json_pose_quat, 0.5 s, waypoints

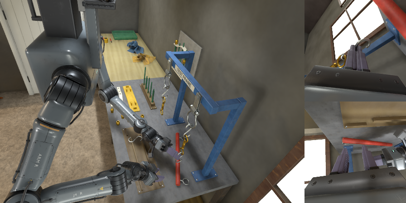R 391 -279 102, 65 30 -70, -41 91 0, 36. L 502 -193 120, 65 -76 6, 62 49 -61, 4. Base. Camera 238 -751 941, 13 77 -63, 99 -9 9
{"right": {"position": [0.391, -0.279, 0.102], "rotation": [0.381, -0.195, 0.900, 0.082], "gripper": 0.036}, "left": {"position": [0.502, -0.193, 0.120], "rotation": [0.529, 0.069, 0.682, -0.501], "gripper": 0.004}, "base": [0.000, 0.000, 0.000]}

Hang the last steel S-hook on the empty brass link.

{"left": {"position": [0.498, -0.189, 0.120], "rotation": [0.528, 0.069, 0.683, -0.500], "gripper": 0.016}}
